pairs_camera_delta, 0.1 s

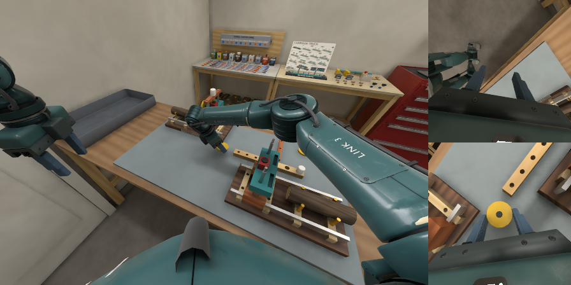R 31 14 646, 46 50 73, 40 62 -67, 54. L -352 44 354, 0 74 67, -9 -67 74, 58. Base. Camera 512, 0 -74 -67

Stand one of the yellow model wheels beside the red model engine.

R: position x=+1 y=-26 z=-24 rotation rx=-0.2 ry=+0.1 rz=+0.1 grip=-8 | L: position x=+0 y=+0 z=+0 rotation rx=+0.1 ry=+0.0 rz=+0.0
